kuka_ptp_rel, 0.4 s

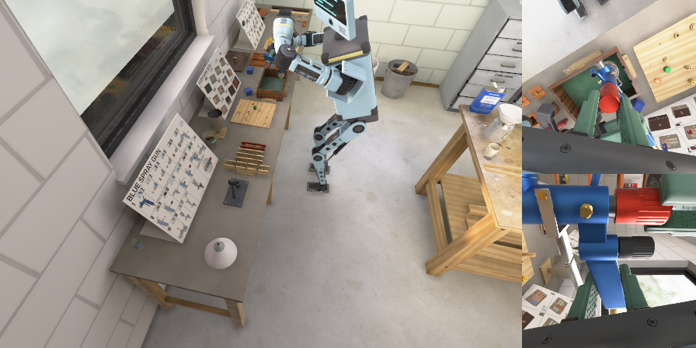R joints 72 44 -52 107 140 -36 6, 492 -47 1097, 9 99 5, -25 -3 97, 28. L joints 130 2 -80 86 107 -103 -137, 414 -57 1141, -1 2 -100, 70 72 1, 26. Torso joints 440. Base. Camera 255 1608 2079, 10 -60 -79, -98 -18 1

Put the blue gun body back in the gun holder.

R: GRIP(0.2)
L: PTP_REL {A1 0.11, A2 -0.14, A3 0.05, A4 -0.02, A5 0.06, A6 -0.08, A7 0.11}
L: GRIP(39.8)
